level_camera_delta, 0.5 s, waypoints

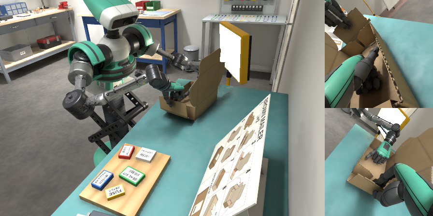R 19 511 867, 7 99 8, 62 -11 78, 0, tips 16 35 124, 24 48 125, 7 49 124, -10 40 59, -21 39 54. L 134 631 1045, -5 99 -11, 57 12 81, 0, tips 57 -103 75, 22 -27 84, 5 -33 83, -9 -31 84, -23 -32 79. Base. Camera 616, -3 53 85, 100 5 0

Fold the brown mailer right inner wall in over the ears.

R541473553490500508500t501512496i497491496m499494497r499502497l500501498 L501519503502500501500t500500501i497492503m501495511r500500502l501500500 B500500500
